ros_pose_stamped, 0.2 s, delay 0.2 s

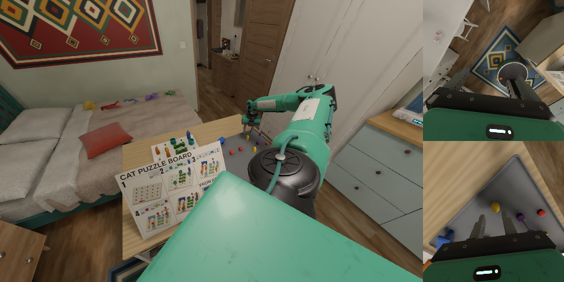R 328 -837 73, 1 0 -100, -88 -48 -1, 38. L 518 459 448, 0 0 -100, 0 -100 0, 110. Base. Head -55 43. Camera 100 -70 694, 42 -60 -68, -82 -57 0
right_pose: {position: {x: 0.3277, y: -0.8369, z: 0.0727}, orientation: {x: -0.859, y: 0.512, z: -0.004, w: 0.005}}
right_gripper: {position: 0.0379}
left_pose: {position: {x: 0.5185, y: 0.4590, z: 0.4476}, orientation: {x: 1.000, y: 0.000, z: -0.001, w: 0.000}}
left_gripper: {position: 0.1100}
base: {forward: 0.0000, left: 0.0000, turn_left: 0.000}
head: {pan: -0.961, tilt: 0.751}

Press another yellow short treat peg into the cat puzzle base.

right_pose: {position: {x: 0.3236, y: -0.8419, z: 0.0646}, orientation: {x: -0.859, y: 0.512, z: -0.005, w: 0.003}}
left_pose: {position: {x: 0.5185, y: 0.4594, z: 0.4474}, orientation: {x: 1.000, y: 0.000, z: -0.001, w: 0.001}}
